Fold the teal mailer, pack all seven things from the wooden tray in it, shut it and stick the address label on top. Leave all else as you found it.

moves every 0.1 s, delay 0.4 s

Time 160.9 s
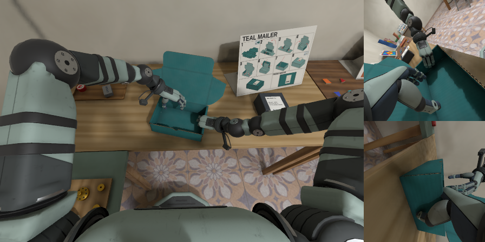C557 R526655345500585552403488521004t510530603i518546605m503547605r489548602e597566301 L483632357503600509400503507054t513491605i518427605m504422605r489425602e437542306 E499558

R504505499497500500500 L500536500511505496500t500501500i500501500m500502500r500501500
R504502499497500500500 L501533500510504496500t500498500i500505500m500505500r500504500
R504500499496500500500 L500525499507503497500t500496500i500505500m500505500r500505500
R502499498495500501500 L500518498504501498500t500496500i500505500m500505500r500506500
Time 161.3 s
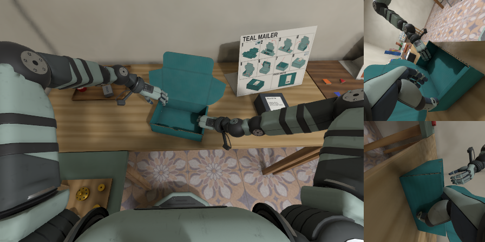C558 R527655345501586551403489521004t510530603i518546605m503547605r489548602e598565301 L471636360511596525402507516046t513489605i518432605m503428605r489432602e428547306 E499558

R501497498496500501500 L500515499502500498500t500496500i500505500m500505500r500506500
R500496498496500501500 L500513499502500499500t500496500i500505500m500505500r500506500
L500508499t500496500i500505500m500505500r500506500
Lt500495500i500505500m500505500r500506500
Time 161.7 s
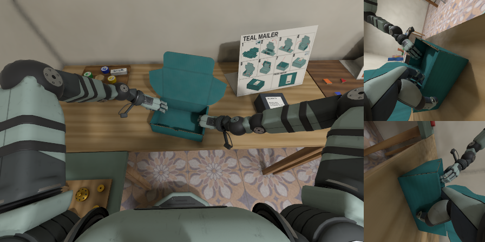C558 R527655343501589545403490522004t511530603i518547605m503548605r489548602e598563299 L471649359518591536403510523036t513484605i517438605m503433605r489438603e426556307 E499558

Lt500495500i500505500m500505500r500506500
Lt500495500i500505500m500505500r500506500
Lt500495500i500505500m500505500r500506500
R500499499 Lt500495500i500505500m500505500r500506499
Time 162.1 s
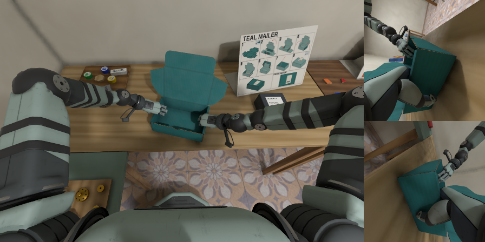C558 R527654343500591542403490522004t511530604i518547605m503547605r489548602e598561299 L471653359519591538403511524026t513480605i517444605m503440605r489445603e426560308 E499558

Lt500495500i500506500m500505500r500506499
Rt502517493i499489496 Lt500500499i500506500m500505500r500501500
Li500506500m500505500
Li500503500m500506500
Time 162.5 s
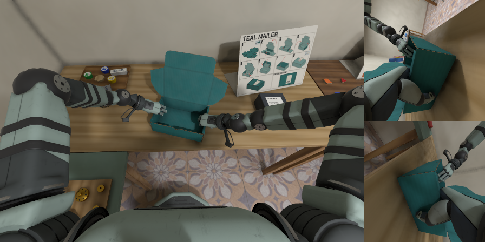C558 R527654343500591542403490522004t511530604i518547605m503547605r489548602e598561299 L471653359519591538403511524015t513475605i517450605m504445605r489452603e426560308 E499558

Lt500499500i500501499m500506500
Lt500499500m500506500
R500499498 Lt500493499i500506498m500501499r500502499
R500499497 Lt501485496i499510497m500502498r500503499
